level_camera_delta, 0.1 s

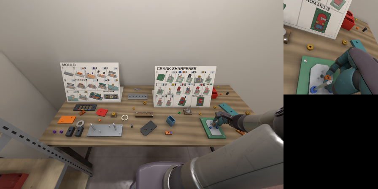R 463 603 347, -11 99 5, 40 0 92, 2, tips 15 34 125, 16 57 125, 7 45 62, -10 43 56, -22 42 51. Base. Head 0 45. Camera 1418, 0 71 71, 100 0 0

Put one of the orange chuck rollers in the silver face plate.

R500500500500500500502t500498500i500502500m500500500r500500500l501499500 B500500500
